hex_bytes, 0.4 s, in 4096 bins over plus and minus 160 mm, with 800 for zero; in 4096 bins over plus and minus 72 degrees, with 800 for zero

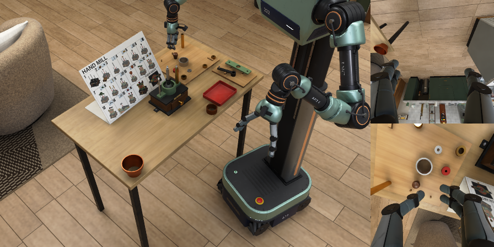R -88 1232 1753, 0 100 -2, -31 -2 -95, 30, tips 0 -24 145, 12 23 147, -12 23 147. L 212 971 836, -34 89 -29, 64 0 -77, 126, tips 0 75 145, 12 -74 147, -12 -74 147. Base. Camera 1382, -2 73 69, 100 2 0

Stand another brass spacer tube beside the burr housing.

7833848568177F494FC45800800800800800800800800800800800800800800800000800800800800800800800800800800800800
